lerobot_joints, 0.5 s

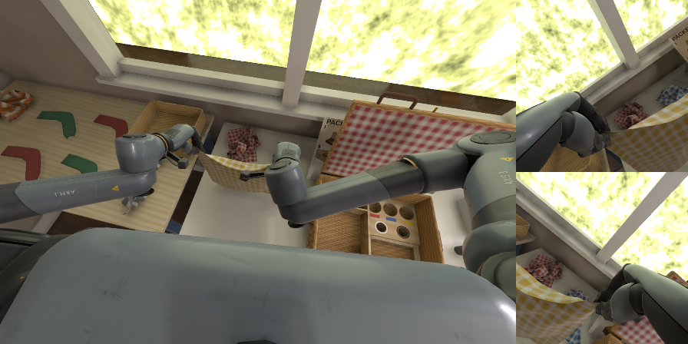R joints 59 46 -100 135 7 -98 118, 412 -35 1082, 17 -4 -98, 98 -13 17, 0, tips 16 46 122, 24 53 126, 6 47 123, -14 43 56. L joints -5 89 -39 137 0 -38 86, 442 241 1082, 15 -9 -98, -98 12 -16, 0, tips 16 -40 123, 24 -54 125, 6 -53 124, -13 -41 64. Torso joints 867. Base. Head 6 63. Camera 112 7 1601, 45 5 -89, 10 -99 0
{"right_j1.pos": 59.4, "right_j2.pos": 46.3, "right_j3.pos": -100.0, "right_j4.pos": 134.9, "right_j5.pos": 7.0, "right_j6.pos": -98.4, "right_j7.pos": 117.8, "right_grip.pos": 0, "right_thumb_x.pos": 15.6, "right_thumb_y.pos": 46.4, "right_thumb_z.pos": 122.2, "right_index_x.pos": 24.0, "right_index_y.pos": 52.8, "right_index_z.pos": 125.6, "right_middle_x.pos": 5.6, "right_middle_y.pos": 46.7, "right_middle_z.pos": 123.4, "right_ring_x.pos": -13.5, "right_ring_y.pos": 42.7, "right_ring_z.pos": 56.4, "left_j1.pos": -5.2, "left_j2.pos": 89.2, "left_j3.pos": -39.5, "left_j4.pos": 136.9, "left_j5.pos": -0.3, "left_j6.pos": -37.7, "left_j7.pos": 86.1, "left_grip.pos": 0, "left_thumb_x.pos": 16.5, "left_thumb_y.pos": -39.5, "left_thumb_z.pos": 123.5, "left_index_x.pos": 24.2, "left_index_y.pos": -54.5, "left_index_z.pos": 124.5, "left_middle_x.pos": 5.6, "left_middle_y.pos": -53.1, "left_middle_z.pos": 123.7, "left_ring_x.pos": -13.2, "left_ring_y.pos": -40.8, "left_ring_z.pos": 64.1, "t1.pos": 866.7, "forward.pos": 0.0, "left.pos": 0.0, "turn_left.pos": 0.0, "pan.pos": 5.8, "tilt.pos": 62.9}

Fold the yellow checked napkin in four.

{"right_j1.pos": 59.6, "right_j2.pos": 47.5, "right_j3.pos": -95.7, "right_j4.pos": 134.5, "right_j5.pos": 15.7, "right_j6.pos": -95.9, "right_j7.pos": 113.9, "right_grip.pos": 0, "right_thumb_x.pos": 21.9, "right_thumb_y.pos": 76.0, "right_thumb_z.pos": 105.6, "right_index_x.pos": 22.0, "right_index_y.pos": 30.6, "right_index_z.pos": 115.6, "right_middle_x.pos": 5.6, "right_middle_y.pos": 33.4, "right_middle_z.pos": 114.6, "right_ring_x.pos": -13.3, "right_ring_y.pos": 42.0, "right_ring_z.pos": 57.1, "left_j1.pos": 6.0, "left_j2.pos": 86.7, "left_j3.pos": -46.3, "left_j4.pos": 138.3, "left_j5.pos": 11.4, "left_j6.pos": -49.3, "left_j7.pos": 75.5, "left_grip.pos": 0, "left_thumb_x.pos": 21.5, "left_thumb_y.pos": -72.5, "left_thumb_z.pos": 106.5, "left_index_x.pos": 23.2, "left_index_y.pos": -37.5, "left_index_z.pos": 116.5, "left_middle_x.pos": 5.6, "left_middle_y.pos": -39.1, "left_middle_z.pos": 115.7, "left_ring_x.pos": -13.3, "left_ring_y.pos": -40.9, "left_ring_z.pos": 58.4, "t1.pos": 866.8, "forward.pos": 0.0, "left.pos": 0.0, "turn_left.pos": 0.0, "pan.pos": 5.7, "tilt.pos": 62.9}
